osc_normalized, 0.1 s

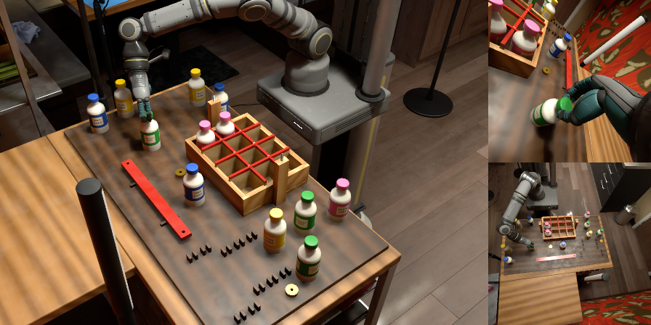R 564 -63 128, 0 0 -100, 49 87 0, 20, tips 13 22 104, 20 56 105, 6 55 105. Base. Camera 992 979 977, -43 -59 -68, -81 58 0

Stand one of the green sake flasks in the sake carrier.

[-0.002, 0.009, 0.084, 0.000, 0.000, 0.000, 0.86, 0.000, 0.000, 0.000, 0.000, 0.000, 0.000, 0.000, 0.000, 0.000, 0.000, 0.000, 0.000]
